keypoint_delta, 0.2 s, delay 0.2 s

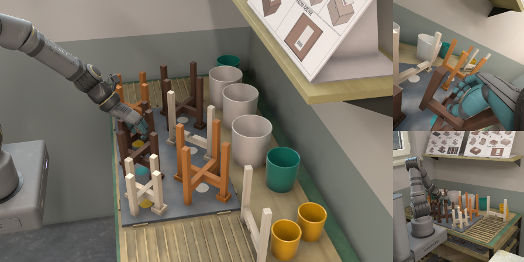R -173 762 1028, 18 96 20, 81 -3 -59, 25, tips 13 21 104, 20 57 105, 6 58 105. Base. Camera 929, 0 59 81, 100 1 0

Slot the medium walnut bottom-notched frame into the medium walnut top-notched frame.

R516503507448498494456512491t500499499i500500500m500500500 B500500500
